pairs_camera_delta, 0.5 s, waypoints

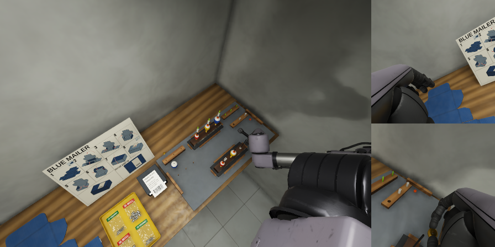R 330 86 886, -13 41 90, 74 -56 36, 3, tips 15 33 108, 22 58 110, 5 44 70, -11 41 62, -27 38 56. L -434 444 428, 0 50 87, 81 51 -29, 96, tips 15 12 123, 26 -105 124, 5 -106 125, -16 -106 122, -40 -102 103. Base. Head -54 60. Camera 987, 0 -50 -87

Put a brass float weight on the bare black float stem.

R: position x=-10 y=+0 z=+9 rotation rx=+0.0 ry=+0.1 rz=+0.0 grip=-3 thumb thumb_x=+1 thumb_y=+2 thumb_z=-1 index index_x=+0 index_y=-2 index_z=-1 middle middle_x=+0 middle_y=+0 middle_z=+0 ring ring_x=+0 ring_y=+0 ring_z=-1 little little_x=+0 little_y=+0 little_z=+0 | L: position x=+0 y=+0 z=+0 thumb thumb_x=+0 thumb_y=+0 thumb_z=+0 index index_x=+0 index_y=+0 index_z=+0 middle middle_x=+0 middle_y=+0 middle_z=+0 | base forward=+0 left=+0 turn_left=+0.0
